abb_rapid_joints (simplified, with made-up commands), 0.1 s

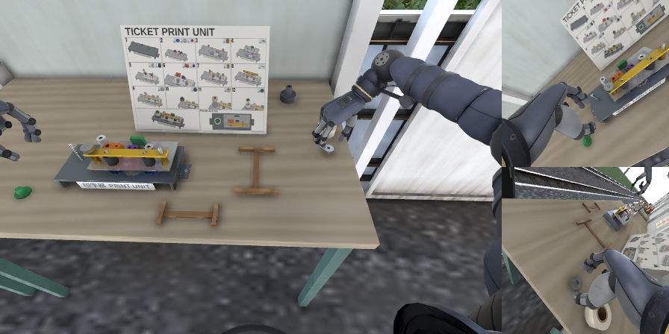R joints 77 55 -83 62 122 -84 -92, 553 -369 896, 0 0 -100, -8 100 0, 48, tips 15 15 124, 24 78 125, 6 78 125, -10 41 66, -21 39 60. L joints 72 66 -58 96 80 -69 7, 579 346 1027, 0 0 -100, -94 34 0, 37, tips 15 -21 124, 24 -73 125, 6 -73 125, -10 -41 66, -21 -39 60. Torso joints 668. Base. Head -14 50. Camera 120 -29 1377, 63 -15 -77, -24 -97 -1
T_ROB_R: MoveAbsJ [77.5,54.8,-83.0,62.2,122.1,-83.7,-91.7], v10, fine, tool0;
T_ROB_R: g_MoveTo 48.4;
T_ROB_R: Set_thumb [14.9,14.9,124.1];
T_ROB_R: Set_index [23.5,78.2,125.2];
T_ROB_R: Set_middle [5.8,78.3,124.9];
T_ROB_R: Set_ring [-9.7,40.6,65.8];
T_ROB_R: Set_little [-21.4,38.8,59.6];
T_ROB_L: MoveAbsJ [71.9,66.4,-58.0,95.8,80.2,-68.9,6.7], v10, fine, tool0;
T_ROB_L: g_MoveTo 36.6;
T_ROB_L: Set_thumb [15.2,-21.2,124.2];
T_ROB_L: Set_index [24.1,-72.9,124.8];
T_ROB_L: Set_middle [6.0,-72.8,125.0];
T_ROB_L: Set_ring [-9.8,-40.6,65.8];
T_ROB_L: Set_little [-21.4,-38.9,59.6];
Set_torso [668.4];
Set_base [0.0,0.0,0.0];
Set_head [-13.9,50.0];

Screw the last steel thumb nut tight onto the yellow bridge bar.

T_ROB_R: MoveAbsJ [76.6,54.5,-83.0,61.8,122.1,-83.0,-92.3], v80, fine, tool0;
T_ROB_R: Set_thumb [15.0,14.7,124.1];
T_ROB_R: Set_index [23.5,78.4,125.2];
T_ROB_R: Set_middle [5.8,78.4,124.9];
T_ROB_R: Set_ring [-9.7,40.7,65.6];
T_ROB_R: Set_little [-21.3,39.2,59.5];
T_ROB_L: MoveAbsJ [71.3,67.0,-58.0,95.9,80.4,-68.5,6.3], v80, fine, tool0;
T_ROB_L: g_MoveTo 37.0;
T_ROB_L: Set_thumb [15.7,-21.1,124.3];
T_ROB_L: Set_index [24.1,-73.0,124.8];
T_ROB_L: Set_middle [6.0,-73.0,125.0];
T_ROB_L: Set_ring [-9.8,-40.7,65.5];
T_ROB_L: Set_little [-21.2,-38.8,59.6];
Set_base [-0.2,0.0,0.0];
Set_head [-13.7,50.0];
